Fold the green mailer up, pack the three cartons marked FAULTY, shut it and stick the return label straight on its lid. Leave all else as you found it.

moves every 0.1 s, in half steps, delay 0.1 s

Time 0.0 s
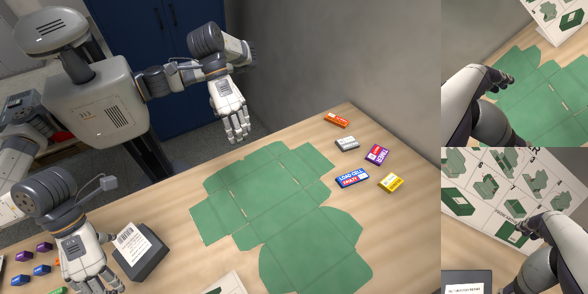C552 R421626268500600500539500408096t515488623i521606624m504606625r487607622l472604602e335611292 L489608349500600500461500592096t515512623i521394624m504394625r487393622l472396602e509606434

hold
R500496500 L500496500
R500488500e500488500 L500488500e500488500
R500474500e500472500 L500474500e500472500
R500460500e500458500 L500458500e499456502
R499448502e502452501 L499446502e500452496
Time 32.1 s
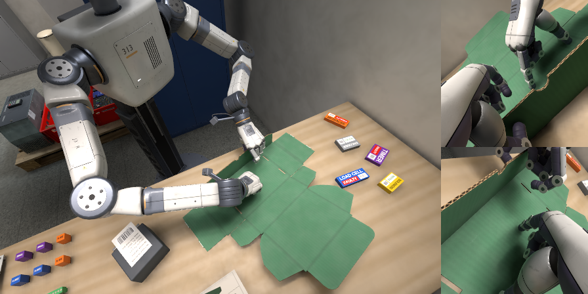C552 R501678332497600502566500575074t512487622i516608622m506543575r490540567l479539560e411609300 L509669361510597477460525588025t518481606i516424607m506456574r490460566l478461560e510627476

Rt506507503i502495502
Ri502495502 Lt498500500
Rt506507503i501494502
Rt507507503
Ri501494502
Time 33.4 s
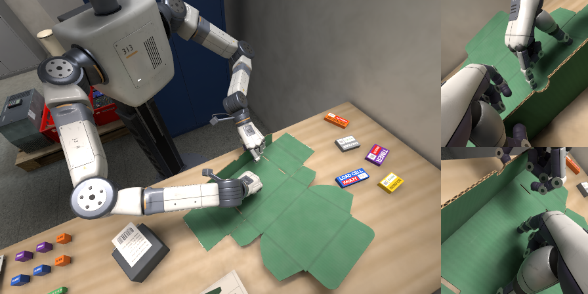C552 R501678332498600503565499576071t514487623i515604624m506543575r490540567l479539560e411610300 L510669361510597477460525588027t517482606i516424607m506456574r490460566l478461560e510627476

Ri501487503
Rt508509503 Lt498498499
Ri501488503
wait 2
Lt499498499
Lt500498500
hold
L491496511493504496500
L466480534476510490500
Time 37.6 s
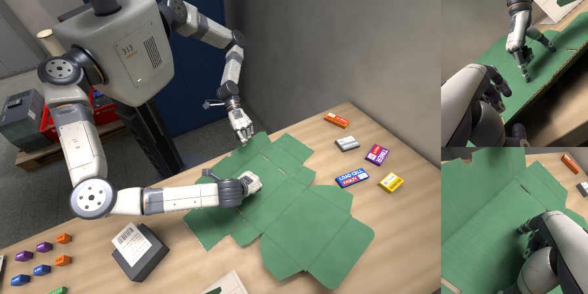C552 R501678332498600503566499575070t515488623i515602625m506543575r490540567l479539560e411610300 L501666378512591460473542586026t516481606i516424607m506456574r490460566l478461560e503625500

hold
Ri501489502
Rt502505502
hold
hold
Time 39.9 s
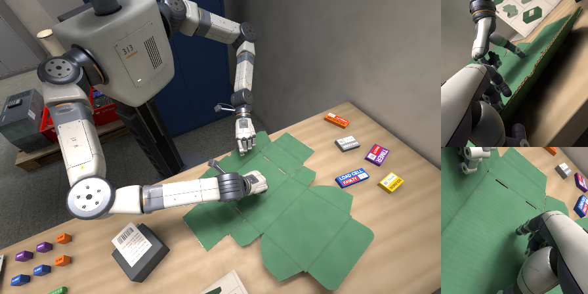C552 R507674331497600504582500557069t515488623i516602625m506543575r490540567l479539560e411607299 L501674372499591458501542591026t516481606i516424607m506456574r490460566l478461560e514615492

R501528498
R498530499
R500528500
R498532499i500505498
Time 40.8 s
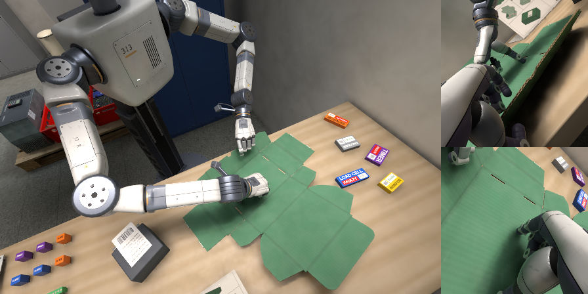C552 R508678330499600504583499555072t515486622i515602625m506543575r490540567l479539560e413609301 L501674372499591458502542591026t516481606i516424607m506456574r490460566l478461560e514614491

hold
Ri500508496
Rt500506502
Rt499507502
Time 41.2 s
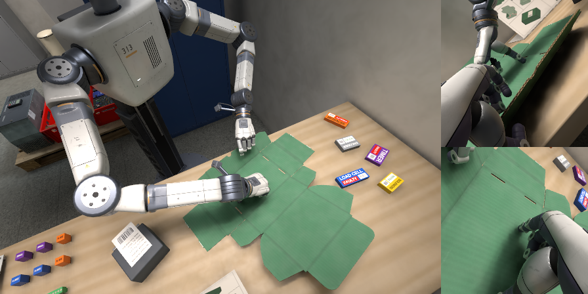C552 R508678331498600503583500555075t515485622i515607623m506543575r490540567l479539560e413609301 L501673372499590457502543590026t516481606i516424607m506456574r490460566l478461560e515614491

Rt499507502 L505504496
Rt499508502i500504498
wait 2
Rt499507501
Ri500503499
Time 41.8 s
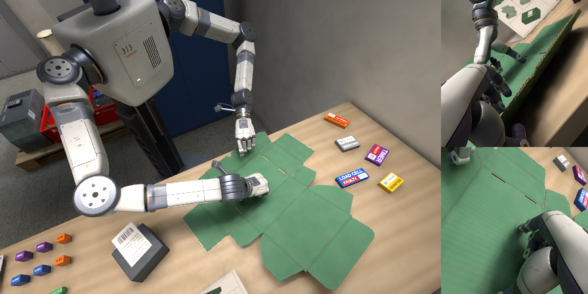C552 R508678330498600503583500555075t515486622i515607623m506543575r490540567l479539560e413609301 L501674372499591458502543591026t516481606i516424607m506456574r490460566l478461560e515614491

Ri500502499
hold
hold
Ri500499500
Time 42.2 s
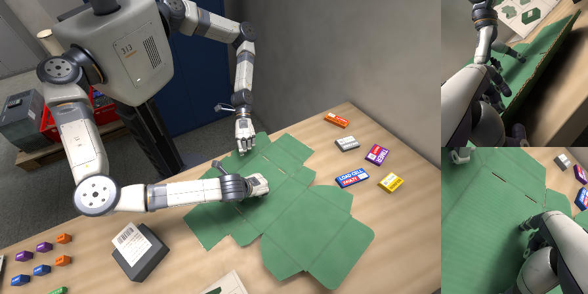C552 R508678330497600503583501555075t515486622i515609622m506543575r490540567l479539560e413609301 L501674372499591457502543590026t516481606i516424607m506456574r490460566l478461560e515614491

Ri500498501
hold
Ri500497501
Ri500497501
Ri500496502
hold
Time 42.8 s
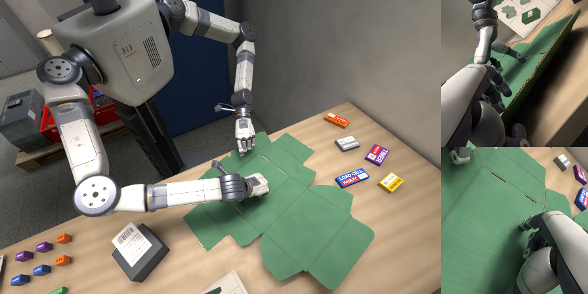C552 R508678330498600503583500555075t515485622i515608622m506543575r490540567l479539560e413609301 L501674372499591457502543590026t516481606i516424607m506456574r490460566l478461560e515614491

Rt498507502i500495502
hold
Ri500495502
Rt498508502
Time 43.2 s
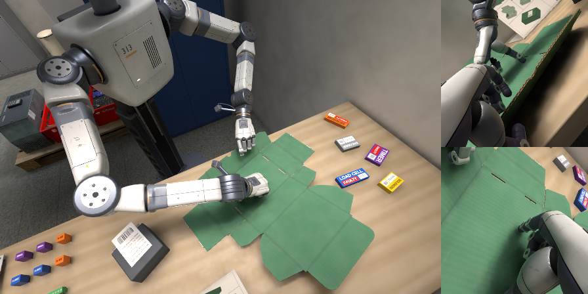C552 R508678331498600503583500555076t515484621i515607623m506543575r490540567l479539560e413609301 L501674372499591457502543590026t516481606i516424607m506456574r490460566l478461560e515614491

hold
Ri501495502
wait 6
Ri501494502
hold
hold
Ri500493502
hold
hold
L516484484500498500500
Ri500492502 L529468471500494500500
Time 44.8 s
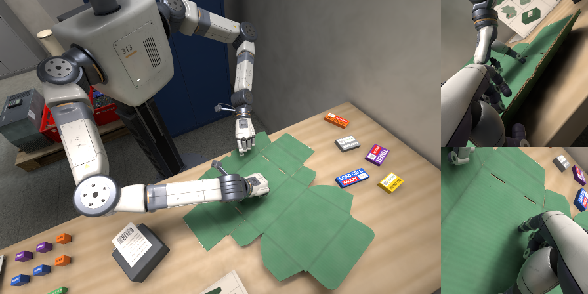C552 R508678331498600503583500555075t515485622i515607623m506543575r490540567l479539560e413609301 L501674372499591457502543590026t516481606i516424607m506456574r490460566l478461560e515614491

L539458458500490500500
L540466456502488501500t501500500
Ri501491502 L542474453502488501500
Rt498507501i501489503 L542482453500488500500
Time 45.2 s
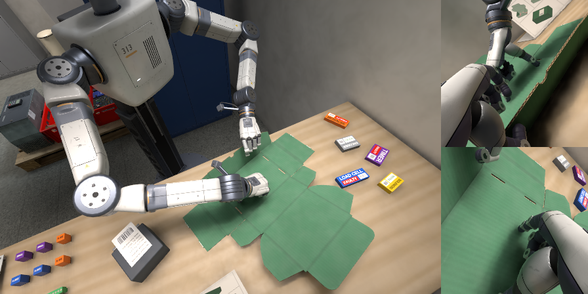C552 R508678331498600503583500555075t515485622i515607623m506543575r490540567l479539560e413609301 L506667366502591458497543590027t516482606i516424607m506456574r490460566l478461560e517612487

Ri501488504 L530490464500492500500
Ri501486504
Ri500485504
Lt498498499
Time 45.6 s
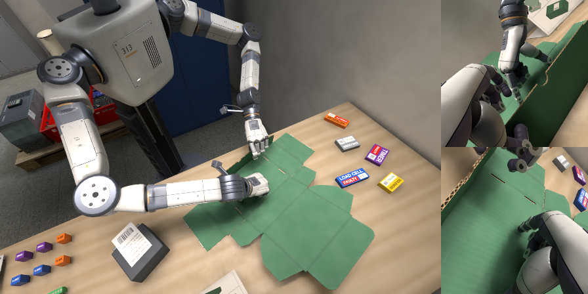C552 R508678331498600503583500555075t515485621i515606623m506543575r490540567l479539560e413609301 L511664360504591458492542590028t518483607i516424607m506456574r490460566l478461560e518612482

Rt497508502
Ri501485504 Lt497497499
Ri501486504
Lt497497499
Lt497497499
hold
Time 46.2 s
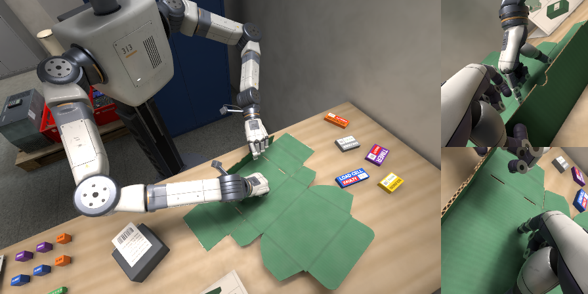C552 R508678331499600504583499555075t514484621i515604624m506543575r490540567l479539560e413609301 L511664360504591458492542590027t517482607i516424607m506456574r490460566l478461560e518612482

Lt497498498
hold
Ri502487503 Lt497498499
Rt498508501 Lt498498499
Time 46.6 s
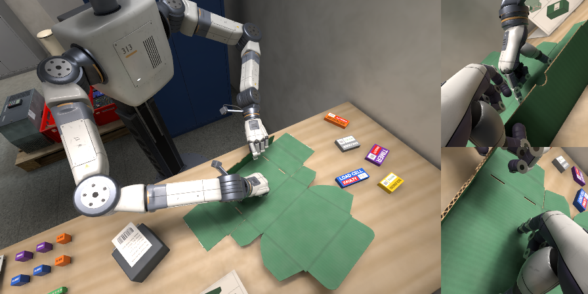C552 R508678331499600504584499555074t514485622i515605624m506543575r490540567l479539560e413609301 L511664360504591458492542590026t516481606i516424607m506456574r490460566l478461560e518612482

hold
L506504497t498499499
hold
Lt499499500
hold
Rt498508502 Lt499500500
Lt498500499
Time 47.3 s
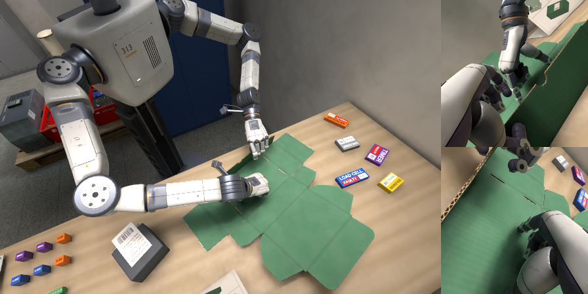C552 R508678331499600504584499555075t515485621i516605624m506543575r490540567l479539560e413609301 L512664360504591458492542590026t517481606i516424607m506456574r490460566l478461560e518612482

Ri501486503
Lt498499500
Rt497508502i500487503
Lt499500500
Lt498500500
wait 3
Rt498508501 Lt499499500
hold
hold
Ri501486504
Rt498508502
